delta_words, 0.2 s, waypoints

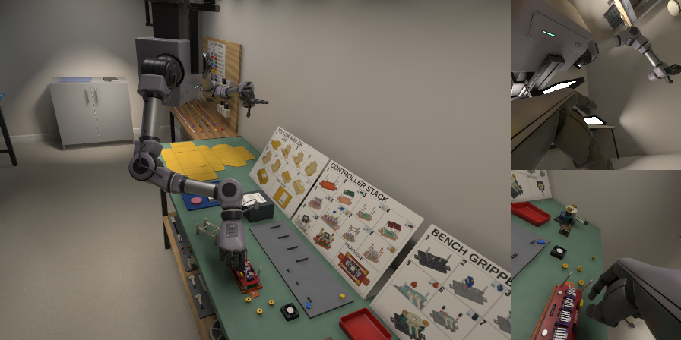R -5 652 671, 2 100 -5, 15 -6 -99, 0, tips 15 35 124, 21 58 126, 5 43 74, -11 40 66, -27 38 59. L 32 311 1387, 64 -18 -75, 74 39 54, 96, tips 15 12 123, 26 -105 124, 5 -106 125, -16 -106 122, -40 -102 103. Base. Camera 727, 3 44 90, 100 -7 0

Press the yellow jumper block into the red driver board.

R right 5 down 8 away 7 tipaway 0 open 1t500500500i500500500m500500500r500500500l500500501 L right 0t500500500i500500500m500500500 B500500500
